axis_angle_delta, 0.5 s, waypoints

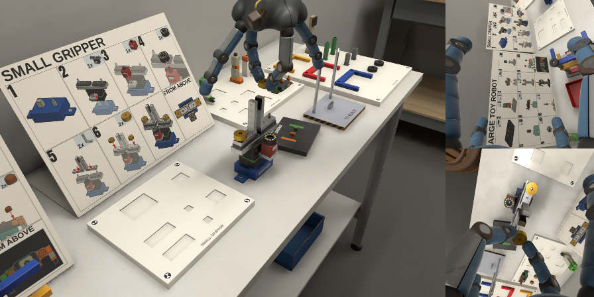R 706 -186 1056, 0 1 -100, 93 -36 0, 20, tips 0 -20 179, 129 0 170, 0 20 178, -130 0 169. L 659 499 1186, 51 -70 -50, -86 -48 -19, 195, tips 0 110 179, 110 0 179, 0 -110 179, -110 0 179. Camera 297 391 1387, 55 -60 -58, -75 -67 -1

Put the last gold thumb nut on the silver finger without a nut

right position: 0.0 -2.1 -5.9; rotation: -0.55 0.06 -0.84 0.4; gripper: 0.6; thumb: 0.0 0.4 -0.2; index: 0.1 0.0 0.0; middle: 0.0 -0.4 -0.2; ring: 0.0 0.0 0.0
left position: 0.0 0.0 0.0; rotation: 0.77 -0.64 -0.03 0.1
